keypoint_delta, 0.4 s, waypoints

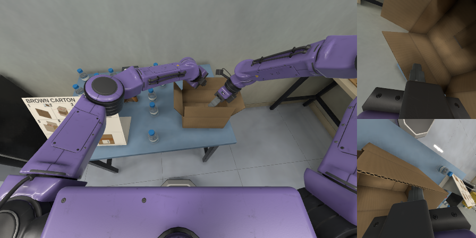R 162 540 386, -46 88 -10, -62 -41 -67, 0. L 136 546 542, 46 79 41, -62 62 -48, 0. Base. Head 0 60. Camera 757, 0 87 50, 100 0 0

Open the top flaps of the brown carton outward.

R497488483497498497498498497 L504488516503496505503496504 B500500499
